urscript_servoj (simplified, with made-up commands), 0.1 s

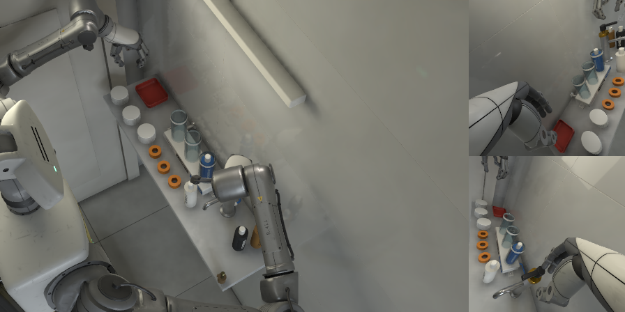R joints 53 39 -49 112 -131 74 -148, 538 -8 253, 1 1 -100, 76 64 1, 36, tips 14 24 134, 25 77 136, 7 77 135, -11 43 71. L joints -5 54 18 122 67 -80 -7, 486 497 251, 0 0 -100, -91 41 0, 36, tips 14 -24 134, 25 -77 136, 7 -76 135, -11 -43 71. Torso joints 876. Base. Camera 81 -546 1600, 33 39 -86, 85 -53 8
right: servoj([0.9249, 0.6852, -0.8517, 1.9628, -2.2789, 1.2960, -2.5840])
right: rq_move(166)
right: set_thumb([0.014, 0.024, 0.134])
right: set_index([0.025, 0.077, 0.136])
right: set_middle([0.007, 0.077, 0.135])
right: set_ring([-0.011, 0.043, 0.071])
left: servoj([-0.0806, 0.9353, 0.3090, 2.1313, 1.1767, -1.4045, -0.1211])
left: rq_move(167)
left: set_thumb([0.014, -0.024, 0.134])
left: set_index([0.025, -0.077, 0.136])
left: set_middle([0.007, -0.076, 0.135])
left: set_ring([-0.011, -0.043, 0.071])
set_torso([0.876])
set_base([0.000, 0.000, 0.0000])

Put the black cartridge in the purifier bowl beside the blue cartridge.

right: servoj([0.8436, 0.8134, -0.8214, 2.0109, -2.2267, 1.2282, -2.6569])
right: rq_move(165)
right: set_thumb([0.015, 0.024, 0.134])
right: set_index([0.025, 0.077, 0.135])
left: servoj([-0.0806, 0.9351, 0.3078, 2.1306, 1.1749, -1.4040, -0.1217])
left: rq_move(166)
set_base([0.000, 0.000, -0.0001])
